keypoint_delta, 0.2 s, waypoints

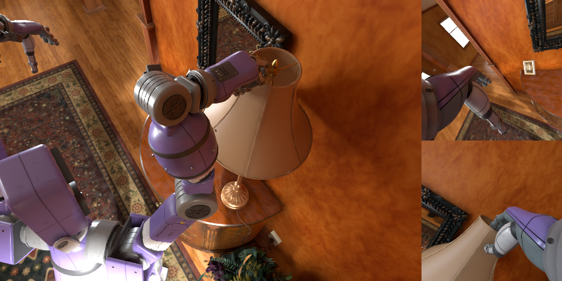R 91 445 396, 46 82 33, 70 -57 44, 27, tips 15 28 124, 24 71 125, 7 69 125, -10 42 61. L -475 611 638, 0 100 0, -20 0 -98, 96, tips 15 12 123, 21 -106 124, 4 -106 125, -13 -107 122. Camera 1246, 3 87 50, 100 -3 0

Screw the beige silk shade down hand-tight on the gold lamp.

R502497500496503499502498504t500498501i500498501m500501500r500499504 L500499500501501501501501501
